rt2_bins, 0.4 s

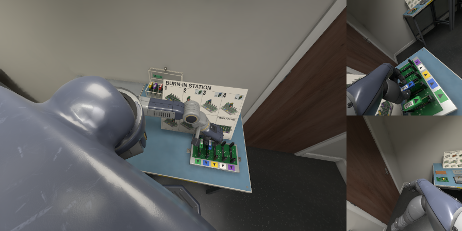R 406 -413 586, 58 48 -66, 61 -79 -4, 96, tips 15 -12 123, 21 106 124, 4 106 125, -13 107 122, -28 104 102. L 385 98 115, -2 -5 -100, -59 81 -3, 9, tips 15 -30 125, 15 -63 126, 6 -45 63, -10 -42 56, -22 -42 51. Base. Head 45 56. Camera 82 50 722, 39 40 -83, 71 -70 0

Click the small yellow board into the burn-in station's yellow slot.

0 128 128 128 128 128 128 0 128 128 128 128 128 128 128 128 128 128 128 128 128 128 128 128 129 144 128 128 128 231 128 128 127 128 128 127 128 129 135 128 128 133 128 129 133 128 128 128 128 128
